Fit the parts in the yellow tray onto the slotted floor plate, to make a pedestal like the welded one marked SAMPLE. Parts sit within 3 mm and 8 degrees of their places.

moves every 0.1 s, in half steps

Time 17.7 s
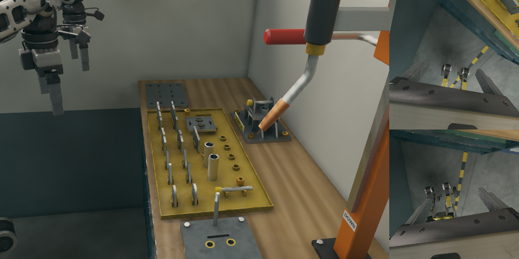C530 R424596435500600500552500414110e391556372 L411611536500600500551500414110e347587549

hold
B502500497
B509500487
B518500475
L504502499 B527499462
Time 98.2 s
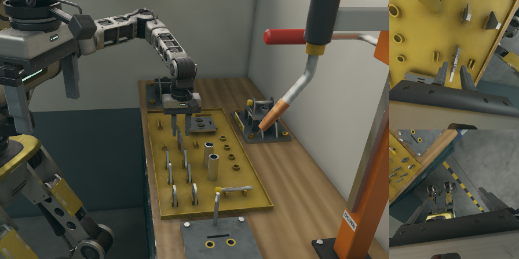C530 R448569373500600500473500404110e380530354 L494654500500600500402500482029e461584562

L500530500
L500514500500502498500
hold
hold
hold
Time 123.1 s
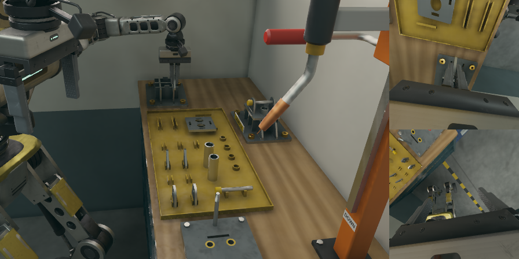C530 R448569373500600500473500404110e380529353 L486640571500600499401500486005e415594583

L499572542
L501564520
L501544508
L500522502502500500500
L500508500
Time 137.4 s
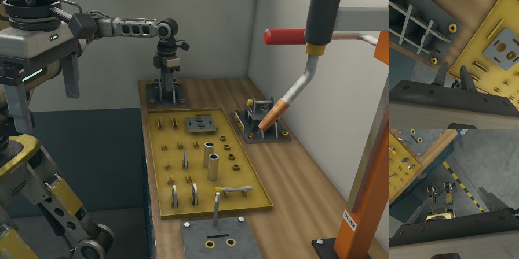C530 R448569373500600500473500404110e380530354 L480642560500600500540500408030e412593583

L530502369498592500500
L528500369500592500500
L528500369500592500500
L530500369498592500500
L530500371498592500500e610470448
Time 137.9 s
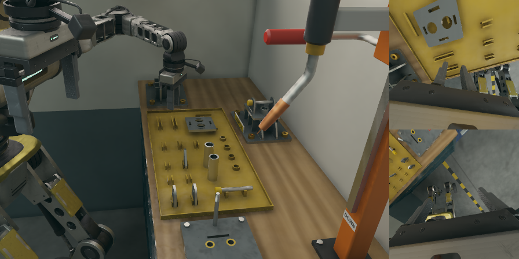C530 R448569373500600500473500404110e380530354 L488642524500600501455501411030e439585577

L528500371498590500500e609468436
L528500371498588498500e605470420
L530500371498578500500e598474411
L530498373498564500500
L524498388498548498500
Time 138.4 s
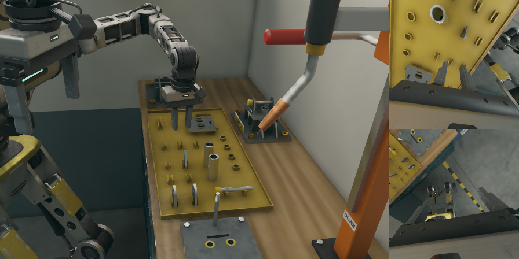C530 R448569373500600500473500404110e380530354 L495642489499600500405500468030e467578554

L519502409498532498500
L514504440498516498500
L508510469500506500500
L504516487
L502520498
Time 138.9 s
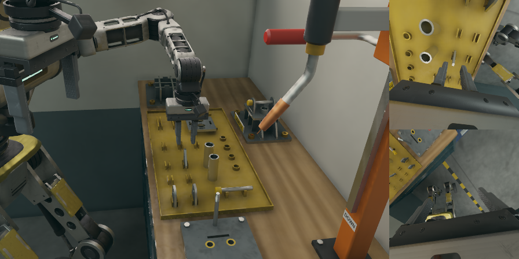C530 R448569373500600500473500404110e380530354 L498644474500600500401500483030e475578541

L500516500
hold
hold
hold
L502510502
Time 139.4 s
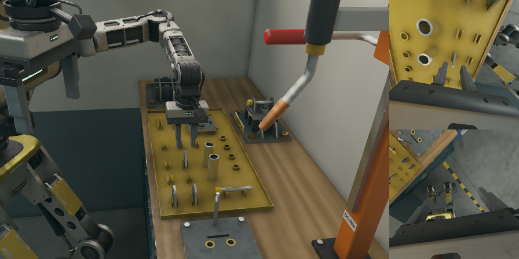C530 R448569373500600500473500404110e380530354 L499646474500600500401500483030e475579541

L502522502
L500540500e503512496
L500550500e503512496
L500542500e503518496
L500528500e502514498
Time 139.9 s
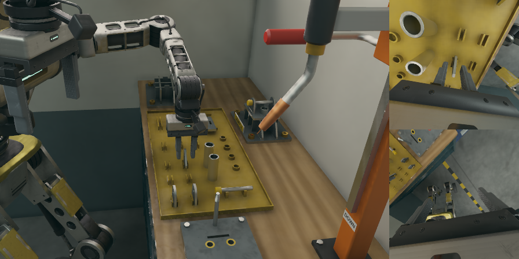C530 R448569373500600500473500404110e380529354 L499657474500600500401500483030e476583540

L500514500
hold
hold
hold
L500500500500500500470
hold
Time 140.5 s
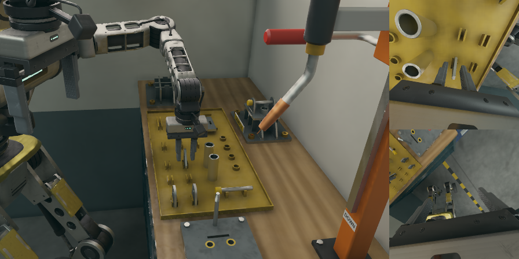C530 R448569373500600500473500404110e380530354 L499658474500600500401500483029e476584540

hold
hold
L500490500
L500472500
L499462506
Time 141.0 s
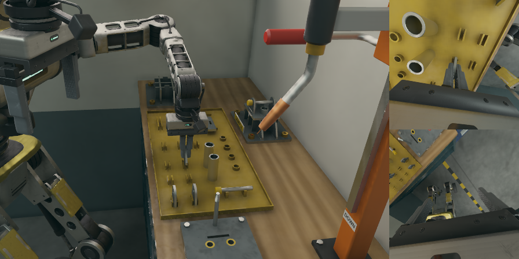C530 R448569373500600500473500404110e380530354 L499654474500600500401500483005e476583541

L496468517
L489480542
L481492575
L473498604500502500500
L469500623e418504599
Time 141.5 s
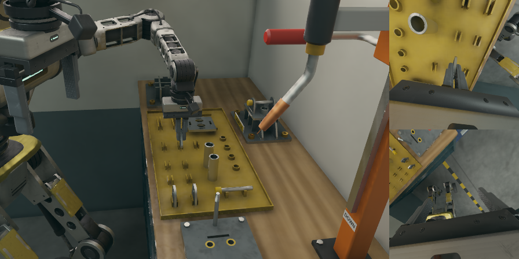C530 R448569373500600500473500404110e380530354 L494650493500600500401500484005e467582555

L466500631e402506597
L465500634
L465500636502502500500
L467500635
L467500635500502502500
